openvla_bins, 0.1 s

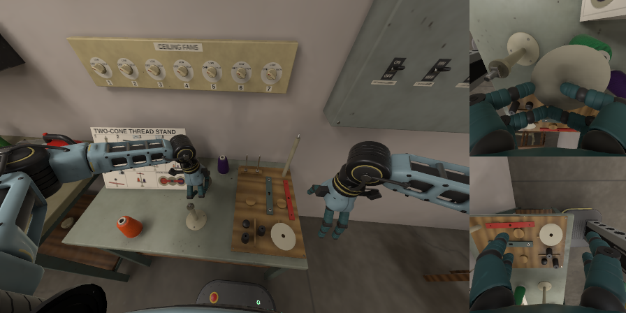R 261 164 470, 0 68 73, -9 73 -68, 112, tips 19 -66 131, 19 66 131, -19 66 131, -19 -66 131. L -126 130 621, 13 69 71, 8 -72 69, 30, tips 19 23 109, 19 -23 109, -19 -6 107, -19 6 107. Base. Camera 676, 0 -68 -73

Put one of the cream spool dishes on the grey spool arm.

128 128 128 128 128 128 255 128 128 128 128 128 128 128 128 128 128 128 128 136 131 130 128 128 128 34 128 128 128 128 128 128 128 128 128 128 128 128 128 128 128
